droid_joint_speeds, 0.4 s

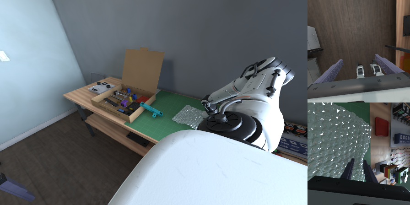R joints 57 113 -114 85 -92 62 74, -49 -709 31, -52 -10 -85, -85 19 50, 35. L joints 85 25 -80 92 -94 98 -115, 479 95 192, 0 0 -100, 0 -100 0, 128. Torso joints 404. Base. Head -60 34. Camera 114 -77 591, 41 -72 -57, -87 -50 0

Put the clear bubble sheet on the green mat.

[-0.02, 0.04, 0.08, 0.04, -0.01, 0.06, -0.01, 0.73, 0.00, 0.00, 0.00, 0.00, 0.00, 0.00, 0.00, 0.00, 0.000, 0.000, 0.000, 0.000, 0.00, 0.00]
